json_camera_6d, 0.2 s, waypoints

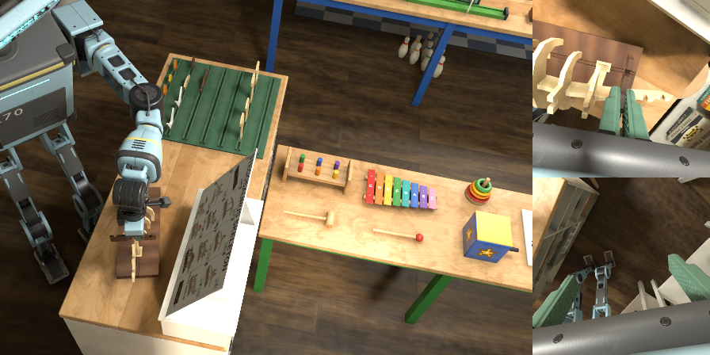R -789 122 1297, -9 58 81, -79 45 -42, 110. L -355 160 1536, -8 58 81, 10 82 -57, 5. Base. Camera 1567, 9 -58 -81
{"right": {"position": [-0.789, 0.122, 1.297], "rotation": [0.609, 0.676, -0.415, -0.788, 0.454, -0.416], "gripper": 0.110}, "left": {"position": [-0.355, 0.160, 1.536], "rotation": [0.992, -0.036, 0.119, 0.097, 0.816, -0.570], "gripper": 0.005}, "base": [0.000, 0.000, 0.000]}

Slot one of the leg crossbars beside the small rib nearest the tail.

{"right": {"position": [-0.789, 0.122, 1.297], "rotation": [0.609, 0.676, -0.415, -0.788, 0.454, -0.416], "gripper": 0.110}, "left": {"position": [-0.358, 0.163, 1.541], "rotation": [0.992, -0.036, 0.119, 0.098, 0.816, -0.570], "gripper": 0.000}, "base": [0.000, 0.000, 0.000]}
